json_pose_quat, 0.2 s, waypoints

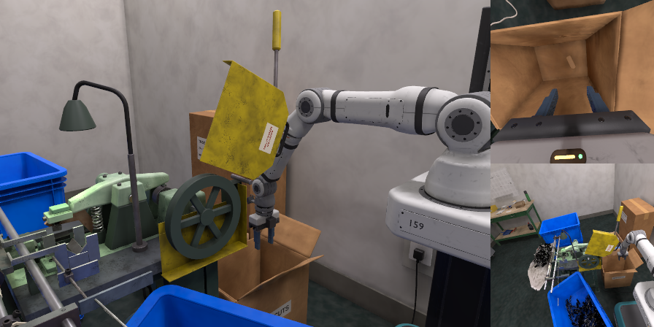R 31 -618 474, 0 0 -100, -100 3 0, 56. Camera 881 219 1121, -65 -71 -27, -74 67 -1
{"arm": {"position": [0.031, -0.618, 0.474], "rotation": [0.001, -0.695, 0.719, 0.001], "gripper": 0.056}}

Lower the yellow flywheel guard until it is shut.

{"arm": {"position": [0.031, -0.618, 0.480]}}
